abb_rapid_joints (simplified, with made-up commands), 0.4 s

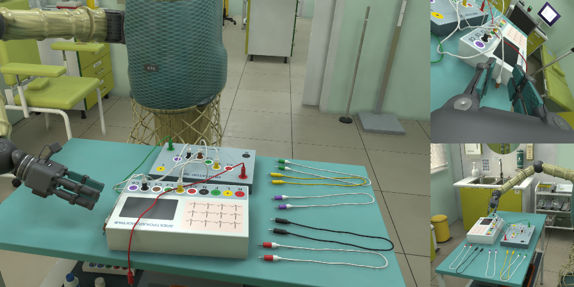R joints 103 19 51 75 14 -50 55, 849 112 102, -18 89 -42, 91 31 26, 36. Torso joints 584. Camera 1505 591 664, -85 -22 -48, -26 97 2
MoveAbsJ [102.8,19.5,50.6,74.6,14.1,-50.2,55.1], v10, fine, tool0;
g_MoveTo 35.9;
Set_torso [584.4];

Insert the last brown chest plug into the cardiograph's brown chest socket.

MoveAbsJ [100.5,19.6,52.2,73.1,14.6,-51.5,52.7], v30, fine, tool0;
g_MoveTo 20.9;
